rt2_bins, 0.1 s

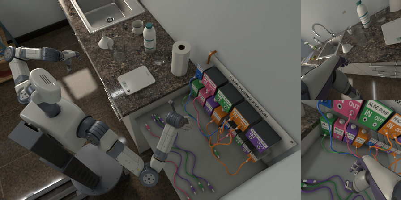R 375 -552 151, -3 27 -96, 68 -70 -22, 16, tips 15 25 124, 15 68 125, 6 43 74, -10 40 66, -21 39 59. L 402 198 271, 0 0 -100, -100 0 0, 96, tips 15 12 123, 21 -106 124, 4 -106 125, -13 -107 122, -28 -104 102. Base. Camera -152 -688 1375, 42 26 -87, 47 -88 -4

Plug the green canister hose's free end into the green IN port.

0 115 115 125 115 131 144 214 128 128 128 128 128 128 128 128 128 128 128 128 128 128 128 128 128 128 128 128 128 0 128 128 128 128 128 128 128 128 128 128 128 128 128 128 128 128 128 128
